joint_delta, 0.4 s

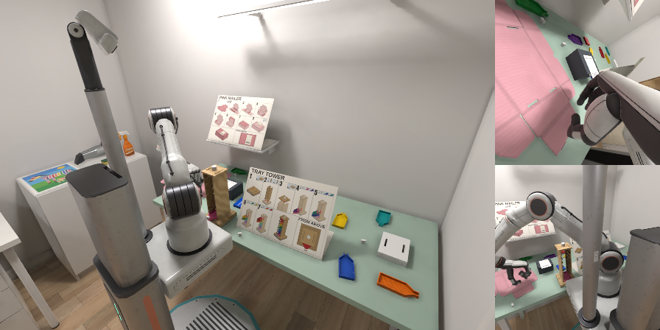R joints -65 44 85 -57 99 92, 367 427 857, -21 -17 -96, 62 -78 0, 12, tips 25 43 154, 25 91 157, 9 62 105, -14 57 93, -30 55 85. Torso joints 527. Base. Camera -291 -649 1561, 66 62 -42, 66 -75 -5

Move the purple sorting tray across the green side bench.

R545575382401541267501t500500500i500500500m500500500r500500500l500500499 B500500500
